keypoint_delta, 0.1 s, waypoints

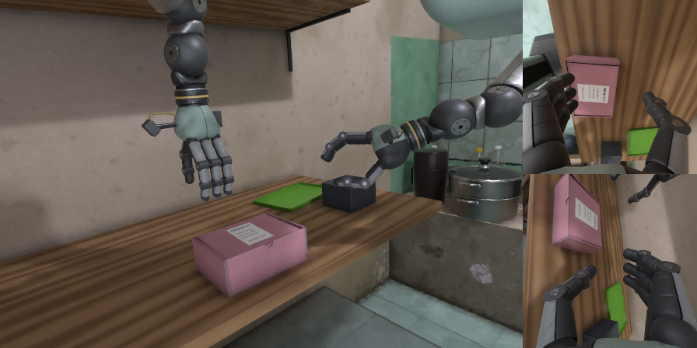R 144 152 650, -91 37 21, -27 -88 39, 39, tips 0 -29 145, 23 28 146, 0 28 147, -23 28 146. L -129 141 590, -3 100 4, -59 -5 81, 100, tips 0 60 145, 23 -58 146, 0 -58 146, -23 -58 147. Base. Camera 332, -2 22 97, 100 9 0

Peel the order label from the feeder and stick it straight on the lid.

R500500500502504499500497503t500500500i500500500m500500500r500500500 L490488495502501497496500504t500500499i500500500m500501501r500499499 B500500500
